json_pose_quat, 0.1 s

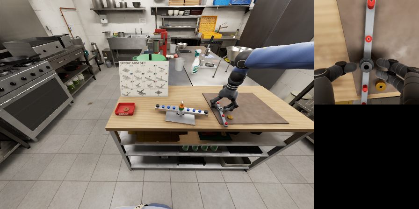R 756 -391 880, -1 0 -100, -7 -100 0, 46, tips 0 -35 158, 15 33 160, -15 34 160. Base. Camera 141 3 1410, 75 9 -65, 12 -99 -1
{"arm": {"position": [0.756, -0.391, 0.880], "rotation": [0.002, 0.999, -0.036, -0.003], "gripper": 0.046, "thumb": [0.000, -0.035, 0.158], "index": [0.015, 0.033, 0.160], "middle": [-0.015, 0.034, 0.160]}, "base": [0.000, 0.000, 0.000]}

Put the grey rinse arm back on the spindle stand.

{"arm": {"position": [0.756, -0.391, 0.869], "rotation": [0.001, 0.999, -0.036, -0.002], "middle": [-0.015, 0.033, 0.160]}}
